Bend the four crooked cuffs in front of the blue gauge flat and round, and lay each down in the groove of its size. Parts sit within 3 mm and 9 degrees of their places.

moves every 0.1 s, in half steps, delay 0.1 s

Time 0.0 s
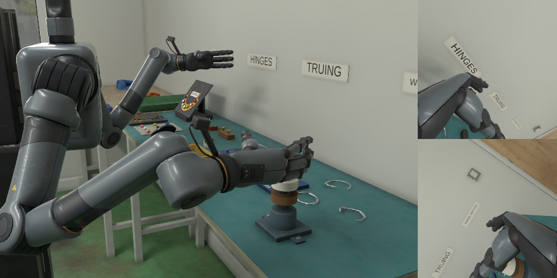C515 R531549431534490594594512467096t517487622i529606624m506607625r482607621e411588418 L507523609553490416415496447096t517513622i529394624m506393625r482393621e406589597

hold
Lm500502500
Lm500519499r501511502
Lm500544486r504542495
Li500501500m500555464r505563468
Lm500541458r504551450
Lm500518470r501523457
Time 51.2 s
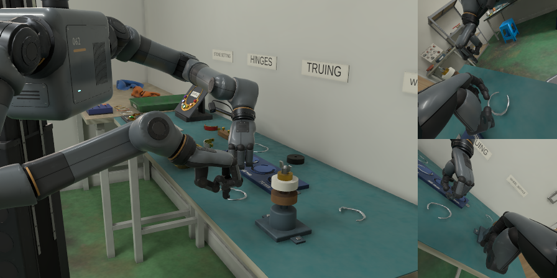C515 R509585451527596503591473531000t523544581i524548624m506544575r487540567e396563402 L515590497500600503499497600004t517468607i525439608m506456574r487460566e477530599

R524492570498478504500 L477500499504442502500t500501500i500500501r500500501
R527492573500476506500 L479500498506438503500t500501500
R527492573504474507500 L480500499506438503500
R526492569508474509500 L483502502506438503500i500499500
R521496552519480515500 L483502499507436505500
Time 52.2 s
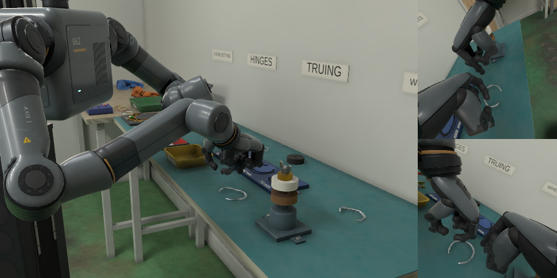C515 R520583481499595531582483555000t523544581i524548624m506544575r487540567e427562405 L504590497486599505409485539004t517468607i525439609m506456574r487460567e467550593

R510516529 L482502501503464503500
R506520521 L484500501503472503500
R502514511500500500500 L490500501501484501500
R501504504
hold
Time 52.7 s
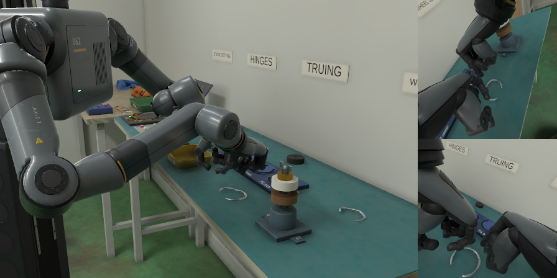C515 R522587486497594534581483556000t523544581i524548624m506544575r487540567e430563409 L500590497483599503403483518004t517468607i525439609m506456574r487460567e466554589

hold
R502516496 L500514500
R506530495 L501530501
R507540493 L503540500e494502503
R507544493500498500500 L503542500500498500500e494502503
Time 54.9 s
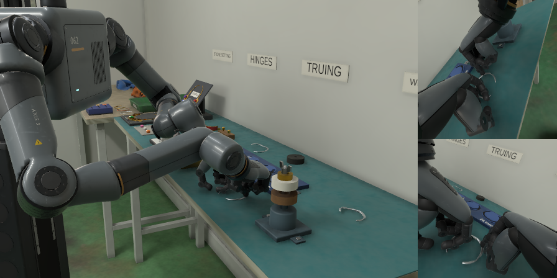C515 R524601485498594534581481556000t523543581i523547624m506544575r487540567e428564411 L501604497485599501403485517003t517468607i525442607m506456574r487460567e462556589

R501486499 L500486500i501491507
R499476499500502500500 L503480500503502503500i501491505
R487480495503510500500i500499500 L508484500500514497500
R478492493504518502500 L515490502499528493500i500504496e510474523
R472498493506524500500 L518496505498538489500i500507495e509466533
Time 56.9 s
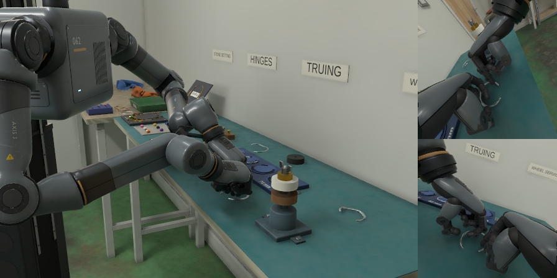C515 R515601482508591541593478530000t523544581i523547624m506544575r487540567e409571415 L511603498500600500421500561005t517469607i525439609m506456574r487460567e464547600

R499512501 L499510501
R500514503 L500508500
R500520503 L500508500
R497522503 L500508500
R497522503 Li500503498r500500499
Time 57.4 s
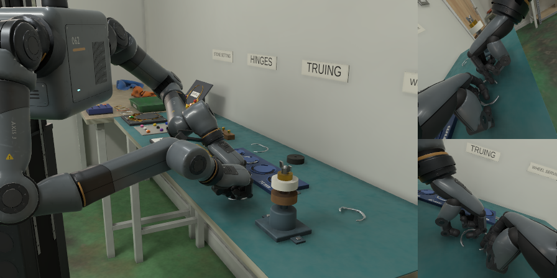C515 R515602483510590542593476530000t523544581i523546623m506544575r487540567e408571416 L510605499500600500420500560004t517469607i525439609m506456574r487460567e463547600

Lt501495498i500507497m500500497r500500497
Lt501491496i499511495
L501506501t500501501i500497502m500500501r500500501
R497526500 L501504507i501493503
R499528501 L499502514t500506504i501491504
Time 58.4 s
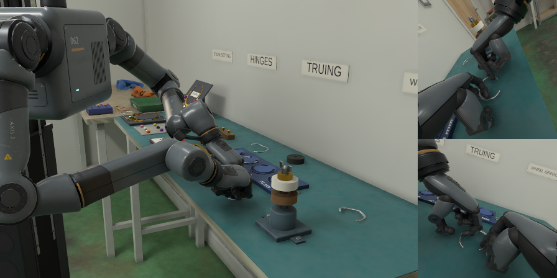C515 R515602482510590543592476529000t523543581i523546623m506544575r487540567e408571415 L509605502501600499421501561007t517469608i526434610m506456575r487460567e461546603

Li500503500
Ri500504501 L505512514i499505499
L506512516i499507499
L506512519t499501500i499508498
R501532499i500505502 L505514520t499500500i499509498
L505514520t500499499i499511497
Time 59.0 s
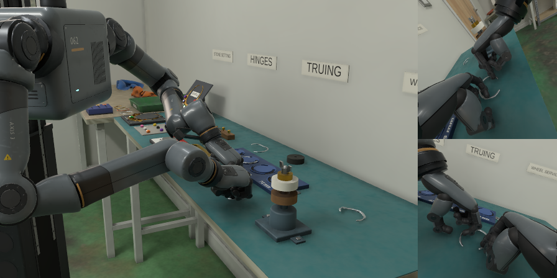C515 R515602482510590543592476529000t523543581i523546623m506544575r487540567e408571415 L509604503501600499421501561010t517471609i526433611m506456575r487460567e460545604

Lt501498499i499512496
L505514512i499512496
L504512507
Ri500506502 L504512507i499511496
Li499511496
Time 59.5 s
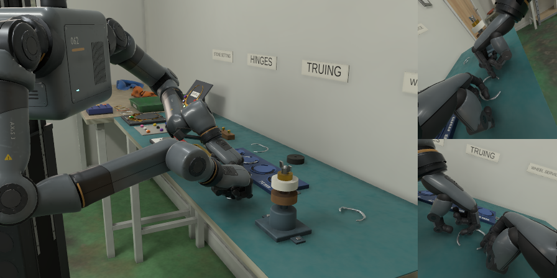C515 R515602483510590543592476529000t523544581i523546623m506544575r487540567e409571415 L509605503501600499421501561006t517469608i525437610m506456575r487460567e460545604

Li499510495
R500534497i501507502 L501512510i499510495
hold
hold
Ri501507502 L501510518i499510495
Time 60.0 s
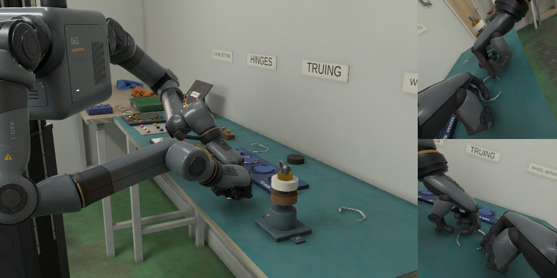C515 R515602483510590543592476530000t523543581i523546624m506544575r487540567e408571415 L509605503501600499421501561005t517468607i525438609m506456575r487460567e460545603

L499510525
Ri501508502 L500510524
hold
L504510507
L506510500t499500501
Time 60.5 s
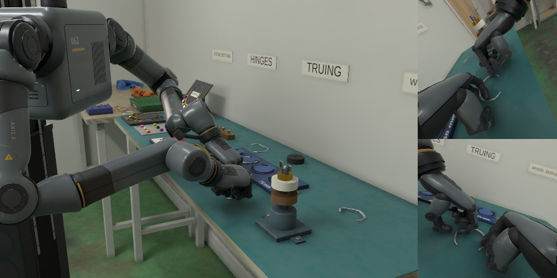C515 R515602483510590543592476530000t523544581i524549624m506544575r487540567e408572415 L509605505500600499421501561004t517468607i525440609m506456575r487460567e459545605

hold
Ri500505502
L504510504i499506496
Ri500503501
R502532496i500503501 L504510504t501501501i500503497
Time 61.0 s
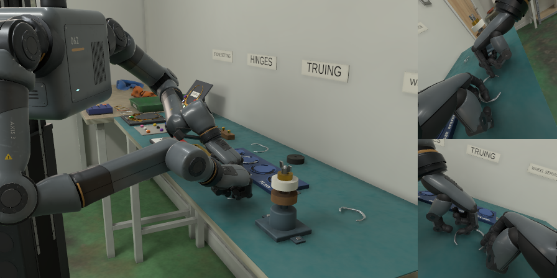C515 R515602483510590543592475530000t523544581i524550625m506544575r487540567e408571415 L509605504500600500421501561004t516469607i525442608m506456575r487460567e460545604

R501526501 L503508497i500502498
R500516508i500502500 L500506492i500501498
R500506508i500501500 L500500492t502501501i500500499e507498496
R498494507 L500492494i500497501
R498480504i500500501 L500480500i501495503
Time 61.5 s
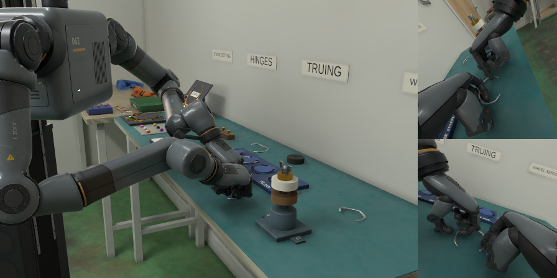C515 R515602484509591541593478530000t523544581i524550624m506544575r487540567e409572416 L509605503500600500420500561005t517470608i525442606m506456575r487460567e461545603

R499468499i500499500 L500472500500502500500
R495462483493500498500i500497499 L504480496500514500500t499500499
R491462464486502494500i500497499 L510492490500530500500
R485466437476504486500 L513498488500544500500
R479472416468504483500 L513498488500554500500
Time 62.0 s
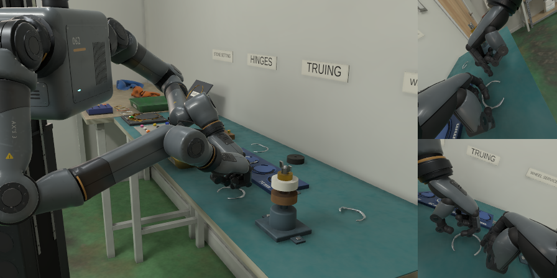C515 R514593478512593534592477530000t523544581i524548624m506544575r487540567e406570412 L510600501500600500431500572007t517470607i525438609m506456575r487460567e466538604

R475476403464506482500 L513498488499560499500
R474482401467506482500 L515498489500560500500
R478484411472504485500 L513498491500560500500
R483486423479504489500 L513498491500562500500
R488488440485502492500 L512498492500562500500
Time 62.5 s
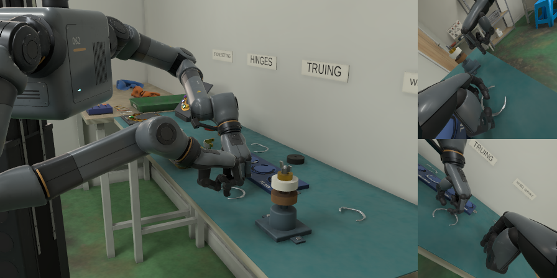C515 R508587452528596505590471534000t523544581i524548624m506544575r487540567e393562401 L514600499500600500481500598007t517470607i525438609m506456575r487460567e479523600

R490492454490502495500 L510498490500562500500
R494494476494502497500 L509498489501562501500
L506498489501562501500
L507498490499564501500
L509498489499564501500
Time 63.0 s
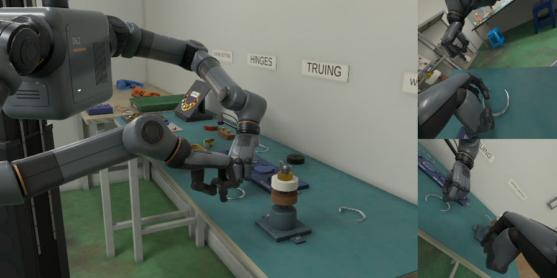C515 R506585444532595499589470535000t523544581i524548624m506544575r487540567e389559399 L517599496500600500540500592007t517470607i525438609m506456575r487460567e488522588

L509498489500562500500
L512500489501560499500
L512500489501554499500
L510498490501546499500
L509498492501536499500
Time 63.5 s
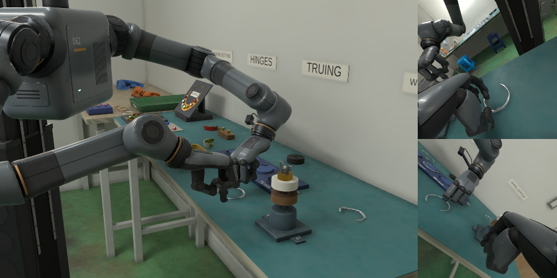C515 R506585444532595499589471535000t523544581i524548624m506544575r487540567e389560399 L520599493500600499582501557007t517470607i525438609m506456575r487460567e493525571

L509498492500526500500e511494459
L504500496500514500500
L501500499
hold
hold
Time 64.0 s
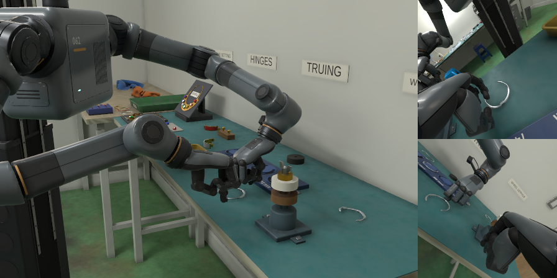C515 R506585444532595499589471535000t523544581i524548624m506544575r487540567e389560399 L521599492500600499591501542007t517470607i525438609m506456575r487460567e495524566

L499512501500502500500
L498522504501504499500
L498528504501504499500
L500528503500504500500
L500522500
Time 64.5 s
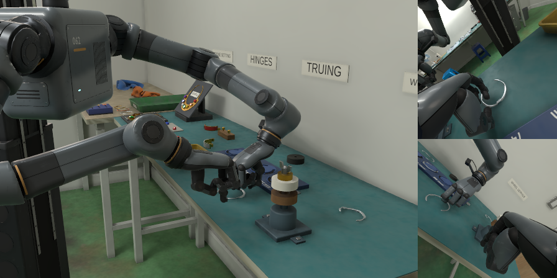C515 R506585444532595499589471535000t523544581i524548624m506544575r487540567e389560399 L521603493500600500592500540007t517470607i525438609m506456575r487460567e494527564

L500516500
hold
L499508501t500500501
Lt500495501i499504501
hold
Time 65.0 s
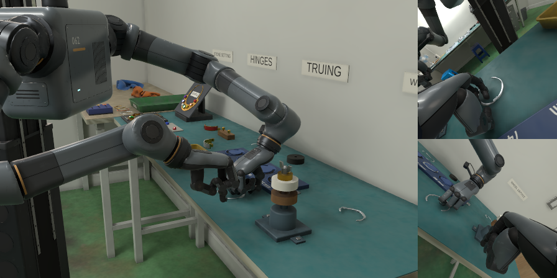C515 R506585444532595499589470535000t523544581i524548624m506544575r487540567e389559399 L521605492500600500592500539007t517470607i525438608m506456575r487460567e494527563

hold
Li499505500
Lt500498500
Lt500498500i499505500
Lt500497500i500505500
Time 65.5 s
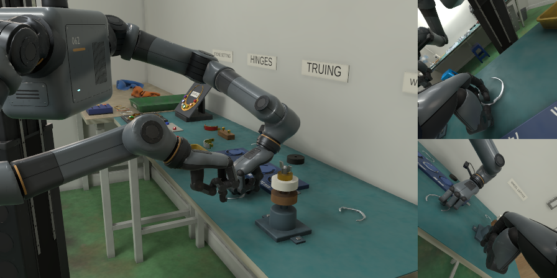C515 R506585444532595499589470535000t523544581i524548624m506544575r487540567e389560399 L521605492500600500592500539000t517466607i525443609m506456575r487460567e494527563

hold
Lt500497500i499505500
Lt500497501
Lt500497501
Lt500501500i500500501
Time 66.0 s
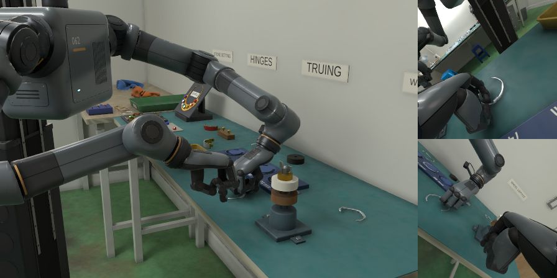C515 R506585444532595499589470535000t523544581i524548624m506544575r487540567e389560399 L521605492500600500592500539000t517463607i524448609m506456575r487460567e494527563

Lt501498499i500503498m500500499r500500499
Lt501495497i499506496m500500497r500500497
Lt501492496i499508495
L503508503m500500497r500500497
Lm500500497r500500497
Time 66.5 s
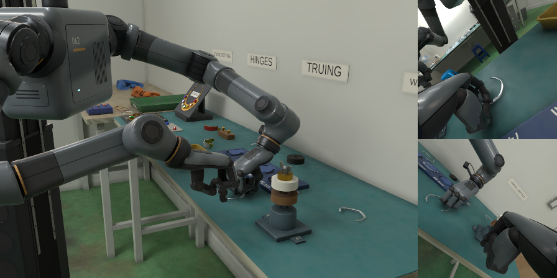C515 R506585444532595499589470535000t523544581i524548624m506544575r487540567e389560399 L521605492500600500592500539000t517462606i524448608m506456572r487460564e494528563

Lt502497500i500505498m500500497r500500497
Lt502499500i500503499m500500497r500500497
hold
Lt501499500r500499500
L503504503
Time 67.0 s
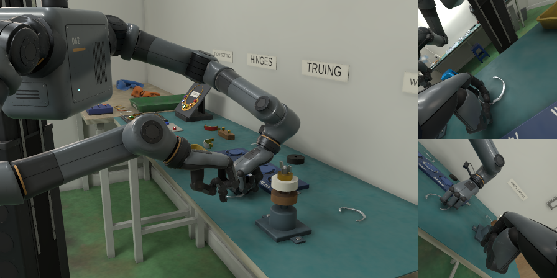C515 R506585444532595499589470535000t523544581i524548624m506544575r487540567e389560399 L521605492500600500592500539000t517462606i524448608m506456568r487459560e494528563

L503496503m500500501
L503486503r500500501
L500474500t501498500i500504498
L499470499m500500501
L499470499
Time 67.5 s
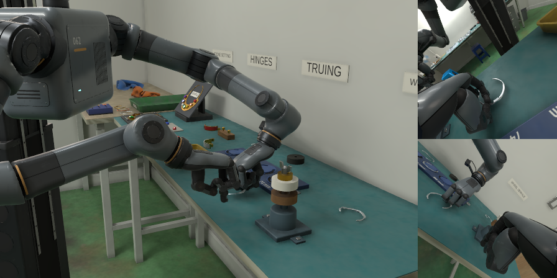C515 R506585444532595499589471535000t523544581i524548624m506544575r487540567e389560399 L521601493500600500592500539000t517462607i524449609m506456569r487459561e495526565

L500478500
L501490501
hold
hold
hold
L503484503500490500500e504488510
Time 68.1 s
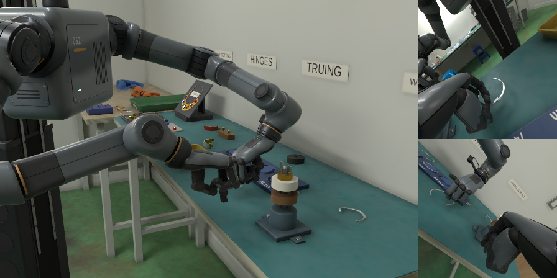C515 R506585444532595499589471535000t523544581i524548624m506544575r487540567e389560399 L521598493500600500592500539000t517462607i524449609m506456569r487459561e495525566

L507468507500478500500e502478528
L511468512500460500500
L512476513499446501500
L514484515499440501500
L515486513500438500500
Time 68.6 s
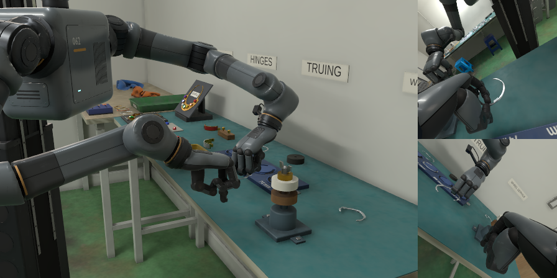C515 R506585444532595499589471535000t523544581i524548624m506544575r487540567e389560399 L524592495500600500573500568000t517462607i524449609m506456569r487459561e492521579

L514490515500436500500e481482556
L514492515499436501500e477478557
L515492516499436501500e475478553
L515494516500436500500
L514498515500436500500
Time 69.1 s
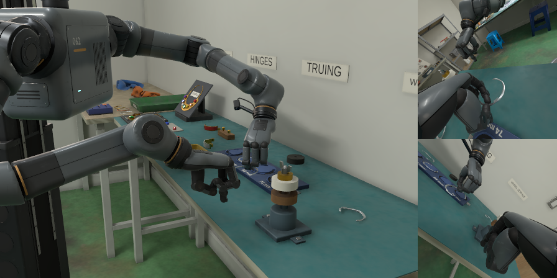C515 R506585444532595499589471535000t523544581i524548624m506544575r487540567e389560399 L528589499500600501520500598000t517462607i524449609m506456569r487459561e487515593

L514500515500436500500
L514498515500436500500
L512498513497436500500
L512500513497436500500
L512504513500436500500
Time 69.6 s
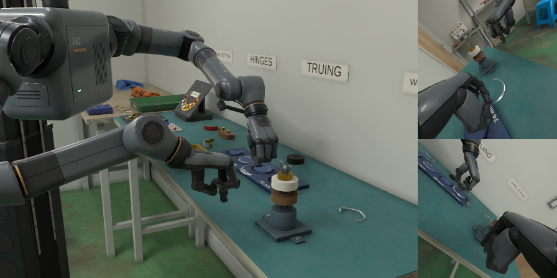C515 R506585444532595499589471535000t523544581i524548624m506544575r487540567e389560399 L531589503499600500460500592000t517462607i524449609m506456569r487459561e481515601

L515504513500436500500
L515504513499436499500
L515504513500436500500
L514506512500436500500
L515508513501436499500
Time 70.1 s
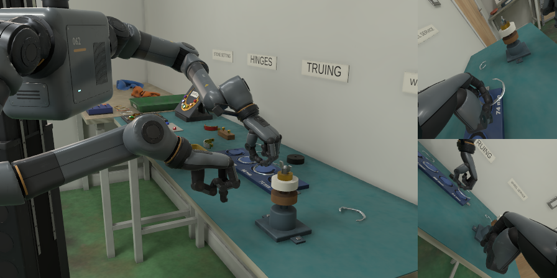C515 R506585444532595499589471535000t523544581i524548624m506544575r487540567e389560399 L536590507499600500415499552000t517462607i524449609m506456569r487459561e477526601

L514510515501436499500e507534475
L512512513500436500500e510532469
L514514512500436500500e510534464
L511514509500444500500e510532461
L508518509500452500500e508528465
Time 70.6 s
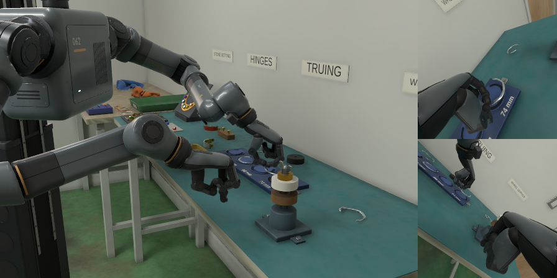C515 R506585444532595499589471535000t523544581i524548624m506544575r487540567e389560399 L539593510500600500400500494000t517462607i524449609m506456569r487459561e479536592

L505522506501464501500
L504522504501478501500
L503514503501490499500
hold
hold
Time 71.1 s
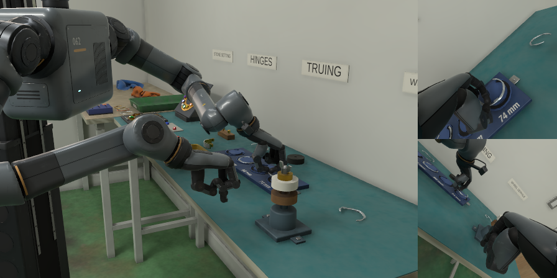C515 R506585444532595499589471535000t523544581i524548624m506544575r487540567e389560399 L541597512500600500404500471000t517462607i524449609m506456569r487459561e480540588

hold
hold
L500508497489502500500
L502516496479502498500
L501518499
L501514499
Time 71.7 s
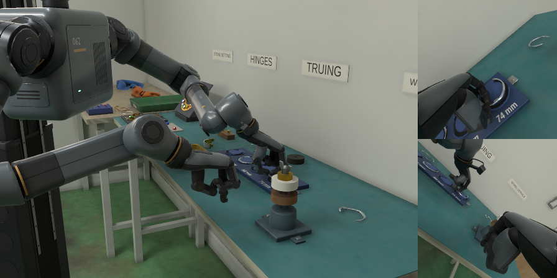C515 R506585444532595499589471535000t523544581i524548624m506544575r487540567e389560399 L541600511501600491404498472000t517462607i524449609m506456569r487459561e477541590

L500510497499500499500
L500508500
L500506503
hold
hold
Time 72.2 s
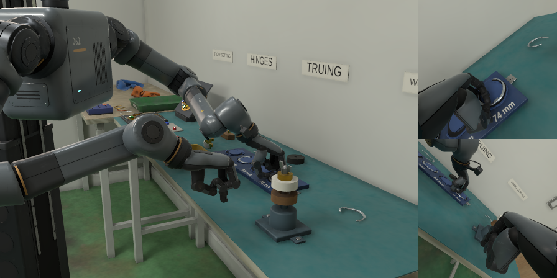C515 R506585444532595499589470535000t523544581i524548624m506544575r487540567e389560399 L541601510502600490404499472000t517462607i524449609m506456569r487459561e477542590

L500506500
hold
hold
L500502500t501499500i500502499
L500500503t500500501i500501500
Lt500501500i500499500
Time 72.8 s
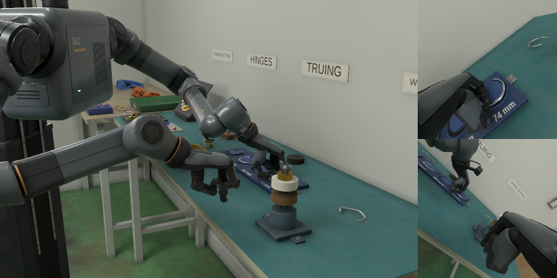C515 R506585444532595499589471535000t523544581i524548624m506544575r487540567e389560399 L541601510502600490404499472000t517463607i524449609m506456569r487459561e477542590

L500498503t500502500i500498500
L499488501t500503500i500497500
L500478500t500505500i501494500m500500501r500500501
L501470499t500505500i501492500m500500503r500501503
L500466497t500502500m500500504r500501504e508482506
